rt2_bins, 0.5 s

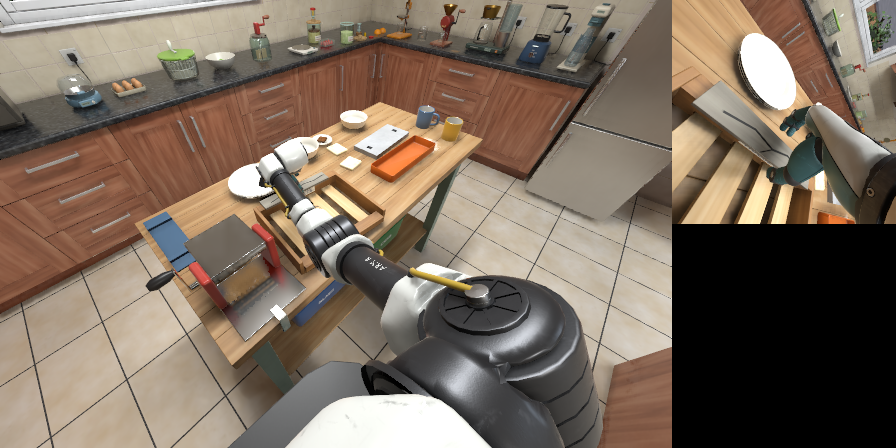R 675 -408 86, -1 -32 -95, 100 -3 0, 61, tips 15 8 125, 24 85 125, 6 84 125, -10 40 66, -22 39 59. Base. Head -41 48. Camera 53 -56 656, 51 -44 -74, -66 -75 0

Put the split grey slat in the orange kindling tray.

0 128 129 118 128 128 128 132 128 130 128 128 125 128 128 121 128 128 127 128 129 128 128 128 128 128 128 128
